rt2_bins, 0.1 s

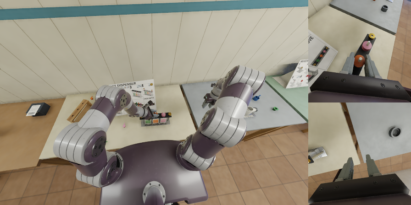R 368 -455 1068, 0 1 -100, -10 -99 -1, 38. L 393 -76 998, 21 -68 -70, -96 -29 0, 32. Base. Camera 13 -12 1714, 56 -8 -82, -14 -99 0

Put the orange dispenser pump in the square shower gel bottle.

0 128 128 128 128 128 128 151 128 128 127 128 128 128 255 128 128 128
